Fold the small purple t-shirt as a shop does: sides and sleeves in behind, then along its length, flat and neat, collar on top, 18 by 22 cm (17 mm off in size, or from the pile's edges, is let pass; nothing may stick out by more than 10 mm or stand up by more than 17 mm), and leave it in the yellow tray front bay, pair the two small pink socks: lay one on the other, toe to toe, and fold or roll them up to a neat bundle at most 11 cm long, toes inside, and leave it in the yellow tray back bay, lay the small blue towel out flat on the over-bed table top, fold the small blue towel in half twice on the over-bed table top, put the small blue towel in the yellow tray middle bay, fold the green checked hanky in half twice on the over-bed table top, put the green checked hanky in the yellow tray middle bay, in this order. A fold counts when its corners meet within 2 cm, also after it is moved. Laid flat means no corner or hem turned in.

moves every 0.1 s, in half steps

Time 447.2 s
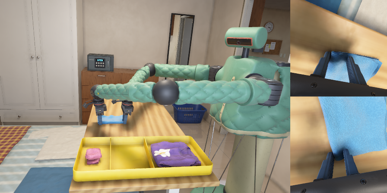C516 R471636557490599511472487595023e513560670 L433636549504599513470489595039e527553463

R501500506504500501497 L501502506504500501497
L501500506
R500500504502500502497 L501502506504502500497
L501502506502502500497
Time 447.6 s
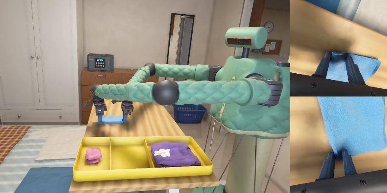C516 R471636558489599512472486595019e513560670 L433636550504599514470488595036e527554463

R502500502502500500497 L501502506502500502497
R502500500 L501502508504500501500
R502500498500500500497 L501502506504500501497
L501502506504500501497
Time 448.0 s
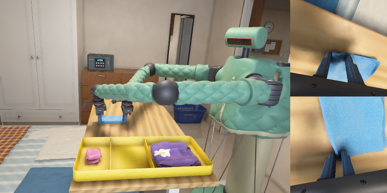C516 R471636558490599512472485595014e513560670 L432636551504599515470487594033e527554464

R502500500500500500497 L501502506504500501497
L501502506
R502498500502500500497 L502502504502502500497
L502502504
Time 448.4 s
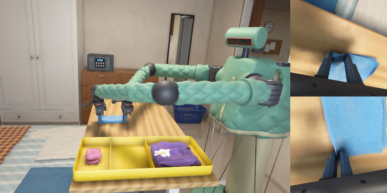C516 R471636558490599512472485595009e513560670 L432636551504599515470487594029e527555464

R502498498500500502497 L502502504502500502497
hold
R504498500500500500500 L504500501504500500497
hold
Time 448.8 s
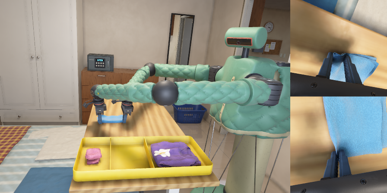C516 R470636558489599513472485595006e513560670 L432636552504599516470486594026e527555464

R502498498 L502502500502500500497
hold
L502500500500500502497
hold
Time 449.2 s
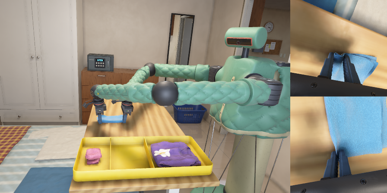C516 R470636558489599513472485595006e513560670 L432636552504599516470486594022e527555464

L504500500502500500497
hold
L504500498500500500497
Le495510521
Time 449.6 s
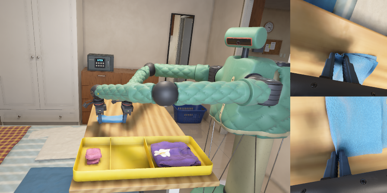C516 R470636558489599513472485595006e513560670 L432636552504599516470485594018e527555464

R504498500500500500490 L502500498500500500491
L502500500500500500491
L500500500500500500493
R502498498 L500500502500500500493
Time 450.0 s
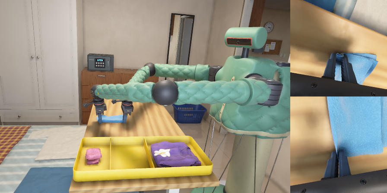C516 R471636558489599512472485595005e513560670 L432636553504599517470485594013e527554464

L500500502500500500493
L500498504498500500500
R504496500 L500494502496500500500
R502490500498500500500 L500490502496500499500
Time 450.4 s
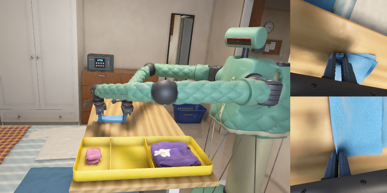C516 R470636558489599513472485595005e513560670 L432636554504599515470487595013e526554466

R502484502496500499500 L500486500496500499500
R504486501
hold
hold
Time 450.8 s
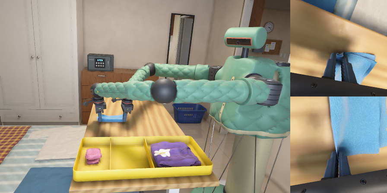C516 R470634559490599510472487595004e514559672 L432635554505599513470489595013e526553467

hold
R502494500 L502492498
R502488502 L502488500498500500500
R500478504498500500500 L502480502
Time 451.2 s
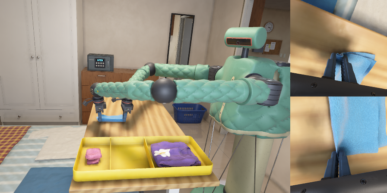C516 R470633559490599511472487595004e514559672 L432634554505599513470489595013e526553468

R501470508496500500500 L502474504496500500500
R500460512496500499500e506490513 L500466504494500501500
R498454514494498499500e506486515 L501460506494500499500e494502533
R496452519494498501500 L501456508494500499500e493488541
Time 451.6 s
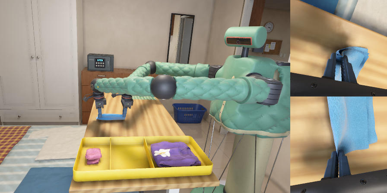C516 R469626562490599507472491595004e516555676 L431627555506599509470493595013e525549470

R499456522494500501500 L501462510494500499500
R497452523494500501500 L498456512494500499500
R495450523494500501500 L500458512494500499500
R496452519494500501500e510486517 L499458508494500501500e496508535
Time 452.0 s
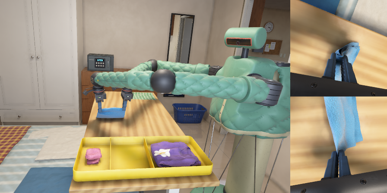C516 R468616567489599502471495596004e520552683 L431619558507600505470498595013e525543475

R498454516496500500500 L499458508496502500500e493492543
R500460512498498498500 L501466506496502499500
R499466510498500498500 L501470506
R499478508498500500500 L502482502
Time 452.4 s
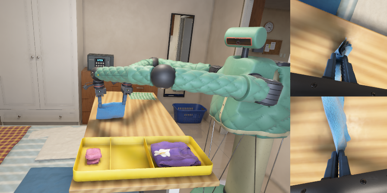C516 R467608570490599499471498596004e522548687 L430612560507600502471501596013e525539479

R500486502 L502486500
R502492500
R504494498
R504496498
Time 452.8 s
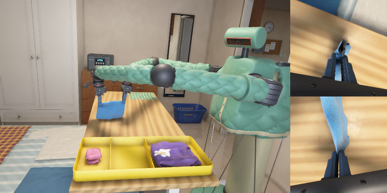C516 R467607571490599499471498596004e522548688 L430611560507600502471501596013e525538479

hold
hold
R504492498498502500500 L504492500
R504486498496502499500 L504486498
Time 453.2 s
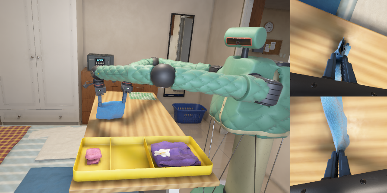C516 R467606571490599498471499596004e523548688 L430610560507600502471501596013e525538479

R503476496 L503476494
R503468494500498500500 L505468489
R504460487500496500500 L506458483502496502500
R506456483500494500500 L507454477502494502500e502490498
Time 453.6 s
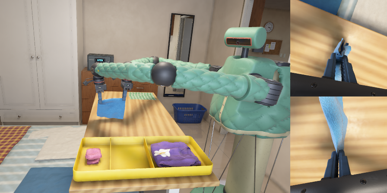C516 R467600570490599497470500595004e522546687 L431604558507600502470500595013e525535476

R507462479500492500500 L510464470500494500500e502490498
R507472477500492502500 L512474466500492500500
R507482473502490502500 L513480458500488500500
R508486465502486500500 L516484448500486500500
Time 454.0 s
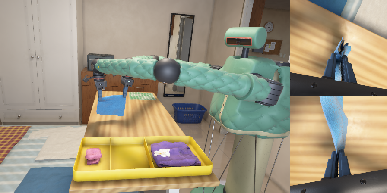C516 R469594565490599497464500593004e520543684 L433598551506600503464500593013e528531469

R511486456500484500500 L518486435500484500500e509500461
R512486450500482500500 L521486429502482500500e514502450
R513486446502480502500 L525486424502480500500e519502443
R513488444502478502500 L528490416502478502500e520504437
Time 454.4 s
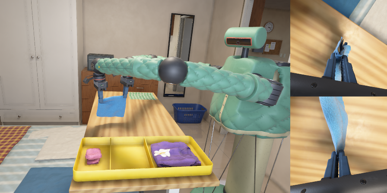C516 R470592555490599496452499587004e516542676 L437596536506600504451499587013e533528453

R513490442500478502500 L528490418502478502500e523504439
R511492440500478500500 L528492416502478500500e525510438
R509492440502476502500 L528492416502476500500e527506440
R509494442502476502500 L530496418502476500500e529506442
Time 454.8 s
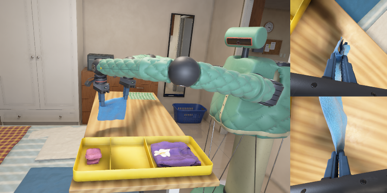C516 R472591542490599496437497578004e512541666 L442595518504600507437497578013e540526436

R509496444500476502500 L530494420500478502500e529508444
R509496446500478502500 L529494426500478502500e528510450
R509496446500478502500 L529496428502478502500e528510452
R508496449502478502500 L529498428502478502500e530510452
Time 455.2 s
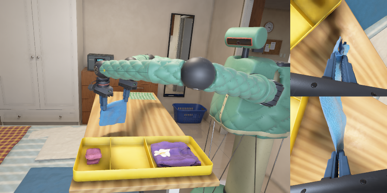C516 R474591530490599495425496566004e509541656 L448595501501600508425495566013e550524422

R506496449502476502500 L531496428500476502500e532508454
R505498447500476504500 L533496427500474502500e534508453
R505498447500474504500 L533496429502474502500e536512453
R506496449500476504500 L534496431502476502500e535510457
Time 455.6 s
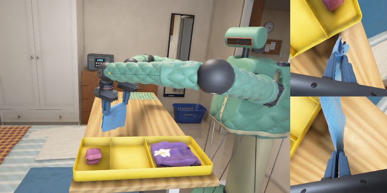C516 R474591518489599494414493551004e506540645 L455595485498600510414493550013e560524408

R504496449500476504500 L534498431500476502500e537510459
R503496447500474504500 L534496433500476502500e539512459
R503496447502474504500 L534496435500476504500e539510461
R503496447500476504500 L532496435500476504500e542508463
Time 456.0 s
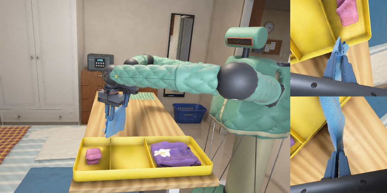C516 R475591506488599494406491534004e504539634 L462595470494599510406491534013e572524397

R503498445500476504500 L534496437500476504500e540510465
R503498447500476504500 L535496439500476504500e540512467
R501496447500476504500 L533496439500476504500e538512469
R501498445499476506500 L533498439500476504500e542512468
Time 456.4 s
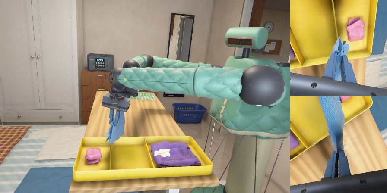C516 R475591494487599492402488516004e503540623 L469595456489599509402488516012e584525388

R503498441499476506500 L533498439500476504500e541512471
R503500441501476506500 L535500439501476506500e543516470
R503502441501476508500 L533502439499478506500e543516472
R501504447499478508500 L532504448499480506500e537516477
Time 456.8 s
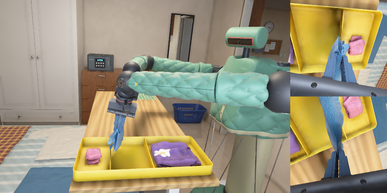C516 R475592480484598490401483498004e503540611 L475596442483598507401483498012e597526380

R501506458497482508500 L525504459499482506500e530514482
R500508470499486508500 L519508473499486506500
R502518482499490506500 L514518482499490508500
R502528488499492506500 L511528489499492508500
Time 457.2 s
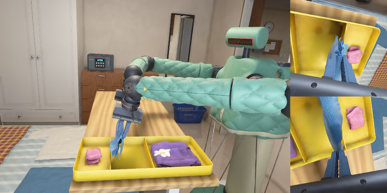C516 R475594472480597487403478487004e504541605 L480599435477597505403478487012e605529376

R501532494499494506500 L507530493499494506500
R501526496499498506500 L504526498499498504500
R502518500 L504518501
R502510502 L504510501500500502500
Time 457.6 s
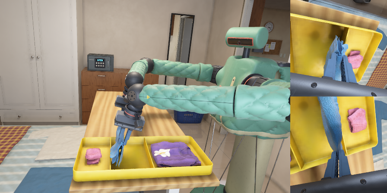C516 R475601471476596486404474485004e503544605 L480605433474597503404475485012e607532374

hold
L502498502
hold
hold
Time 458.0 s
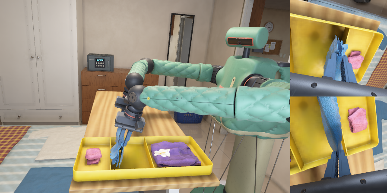C516 R475602471476596486404474485004e503544605 L481606433474596504405474485012e607533374

hold
R502498504
R501498506 L501496506
R501496508 L501496508
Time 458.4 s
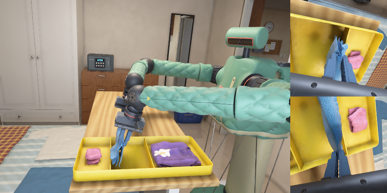C516 R475602471476596486404474485004e503544605 L480606433474596504405474485012e607533374

hold
hold
hold
hold
hold
